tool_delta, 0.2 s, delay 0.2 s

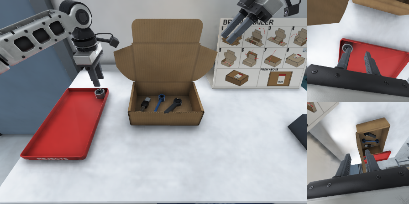R 242 161 460, -50 87 1, -1 0 -100, 38. L -205 301 416, 0 100 0, -2 0 -100, 37. Base. Head 0 45. Camera 1221, 0 71 70, 100 0 0

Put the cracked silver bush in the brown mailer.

R500500500 L481479529500500500515 B500500500
